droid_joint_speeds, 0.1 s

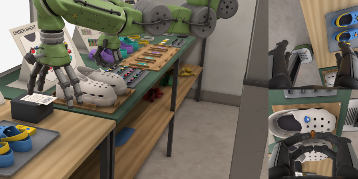R joints -26 -4 56 54 132 127 -19, 507 -5 120, 10 -2 -100, -100 1 -10, 7, tips 18 -11 131, 18 11 131, -18 7 129, -18 -8 129. L joints 50 15 69 23 128 138 -117, 414 594 227, 0 0 -100, 97 -26 0, 126, tips 18 74 147, 18 -74 147, -18 -74 147, -18 74 147. Torso joints 788. Base. Camera -87 1448 626, 28 -89 -36, -95 -32 4

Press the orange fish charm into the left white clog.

[-0.14, 0.05, -0.05, -0.02, -0.02, -0.02, 0.11, 1.00, 0.000, 0.000, 0.000, 0.000, 0.000, 0.000, 0.000, 0.000, 0.000, 0.000, 0.000, 0.000, 0.00, -0.01, 0.01, 0.00, 0.00, 0.00, 0.00, 0.00, 0.000, 0.000, 0.000, 0.000, 0.000, 0.000, 0.000, 0.000, 0.000, 0.000, 0.000, 0.000, 0.000, 0.000, 0.000, 0.00]
